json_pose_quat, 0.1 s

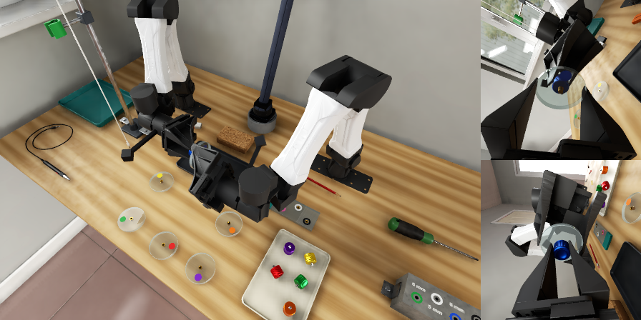R 346 -7 175, 0 100 0, 25 0 -97, 24. L 337 18 174, 0 -100 -1, -27 1 -96, 69. Camera 618 312 634, -53 -35 -77, -54 84 -1
{"right": {"position": [0.346, -0.007, 0.175], "rotation": [0.701, -0.702, -0.089, -0.089], "gripper": 0.024}, "left": {"position": [0.337, 0.018, 0.174], "rotation": [0.097, 0.098, -0.704, 0.696], "gripper": 0.069}}

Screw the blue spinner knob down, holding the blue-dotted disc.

{"right": {"position": [0.347, -0.008, 0.173], "rotation": [0.708, -0.701, 0.055, 0.058], "gripper": 0.021}, "left": {"position": [0.338, 0.018, 0.175], "rotation": [-0.046, -0.046, -0.712, 0.699], "gripper": 0.059}}
